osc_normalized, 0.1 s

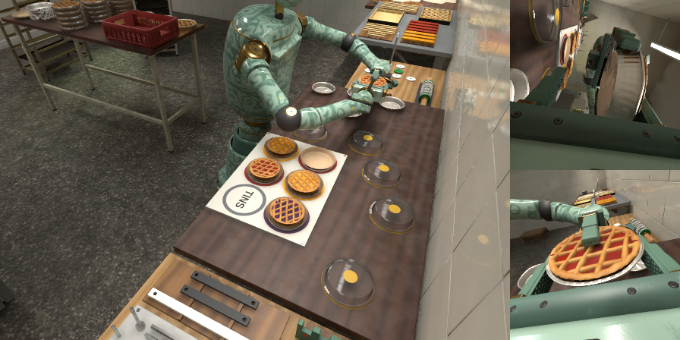R 542 1 166, 1 100 -7, 100 -1 2, 106. L 543 4 142, 0 -100 0, -1 0 100, 84. Base. Camera 667 -1345 790, -33 67 -66, 89 45 0

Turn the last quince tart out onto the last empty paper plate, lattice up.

[0.000, 0.000, 0.000, 0.000, 0.000, 0.000, -0.89, -0.002, -0.008, -0.010, 0.000, 0.000, 0.000, -0.52, 0.000, 0.000, 0.000]
